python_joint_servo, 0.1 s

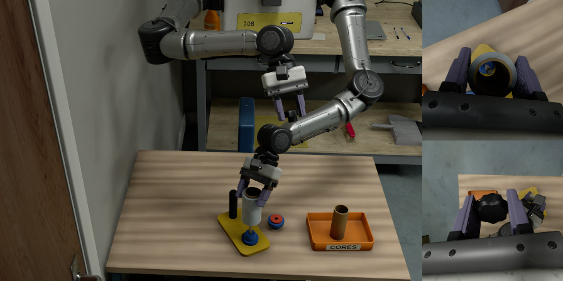R joints 89 20 -78 86 -116 78 -117, 654 -23 1334, 53 20 -82, 10 -98 -17, 38. L joints 59 6 -80 71 -142 51 33, 617 -102 1041, 49 -39 -78, -62 -79 0, 55. Torso joints 550. Base. Camera 1683 -249 2004, -81 3 -58, 4 100 -1
right.servo_j([1.558, 0.349, -1.354, 1.500, -2.023, 1.353, -2.050])
right.gripper.move(0.038)
left.servo_j([1.026, 0.104, -1.400, 1.242, -2.473, 0.893, 0.583])
left.gripper.move(0.055)
torso.move(0.550)
base.move(0.000, 0.000, 0.000)

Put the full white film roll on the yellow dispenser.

right.gripper.move(0.031)
left.servo_j([0.983, 0.079, -1.413, 1.158, -2.499, 0.820, 0.564])
left.gripper.move(0.052)
